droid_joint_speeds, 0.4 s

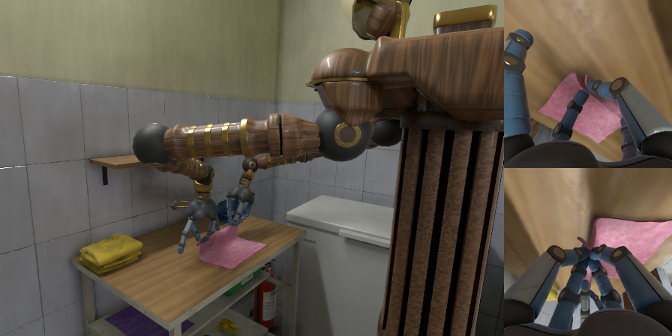R joints 49 76 -102 97 84 -61 -93, 709 -158 93, 8 34 -94, -77 61 16, 2, tips 0 -13 179, 14 2 179, 1 9 181, -8 -1 183. L joints 30 86 -111 98 77 -65 -103, 698 70 88, 12 -5 -99, 99 9 11, 3, tips 0 11 178, 115 0 177, 0 -11 177, -116 0 177. Torso joints 383. Base. Camera -132 897 592, 56 -81 -17, -82 -58 3

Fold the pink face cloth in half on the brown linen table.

[0.15, 0.05, -0.07, 0.31, -0.17, 0.08, 0.17, 1.00, 0.000, 0.000, 0.000, 0.000, 0.000, 0.000, 0.000, 0.000, 0.000, 0.000, 0.000, 0.000, 0.07, 0.04, -0.02, 0.30, -0.20, -0.02, 0.28, 1.00, 0.000, 0.000, 0.000, 0.000, 0.000, 0.000, 0.000, 0.000, 0.000, 0.000, 0.000, 0.000, 0.001, 0.000, 0.000, 0.000]
